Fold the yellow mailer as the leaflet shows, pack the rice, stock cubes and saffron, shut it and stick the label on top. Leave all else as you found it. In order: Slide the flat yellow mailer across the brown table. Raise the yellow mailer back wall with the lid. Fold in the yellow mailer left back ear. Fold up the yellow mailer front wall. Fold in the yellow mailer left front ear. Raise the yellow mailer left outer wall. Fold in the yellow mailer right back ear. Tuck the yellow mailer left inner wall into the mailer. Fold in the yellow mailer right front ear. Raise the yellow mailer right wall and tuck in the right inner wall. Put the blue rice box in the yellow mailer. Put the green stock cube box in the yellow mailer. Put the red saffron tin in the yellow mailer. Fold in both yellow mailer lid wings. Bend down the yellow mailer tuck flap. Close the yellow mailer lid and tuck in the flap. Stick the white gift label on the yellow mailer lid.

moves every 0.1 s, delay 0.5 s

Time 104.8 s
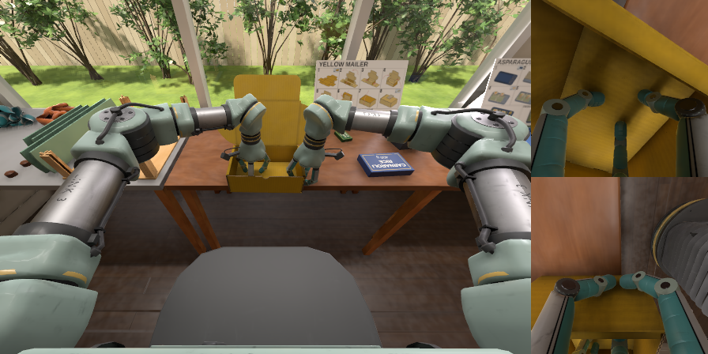C546 R532607351493600500448497414018t500484643i513505642m482511644e594542313 L489611362499600502416499554048t500535646i526485644m472486645e432544321 E500546

R501482503
R501463507500500499500t500504500i497498500m503498500
R500442511500500494500i496498500
R497437511499499489500t500504500i496498500m504498500
R495451511499499489500t500504500i496498500m504498500
R493472510499499492500t500504500i496498500m504498500
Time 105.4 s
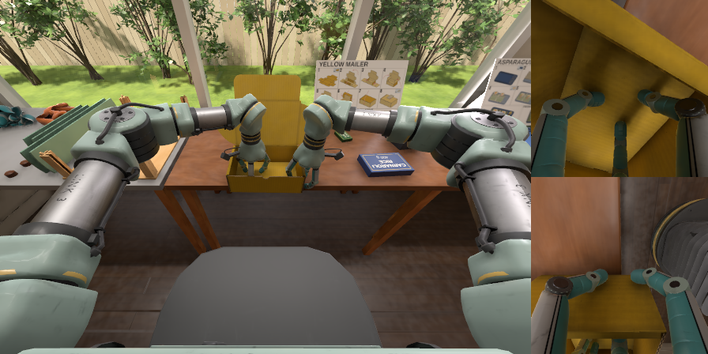C546 R531607351493600500448497414036t500474646i522513646m478513646e594541313 L489611362499600502416499554048t500535646i526485644m472486645e432544321 E500546

R493490509500500496500t500504500i496498500m504498500
R493498509500500497500t500504500i496497500m504498500
R493500509t500504500i496497500m504498500
R493501509500500498500t500504500i496497500m504498500
R495505506t500504500i495498500m504497500
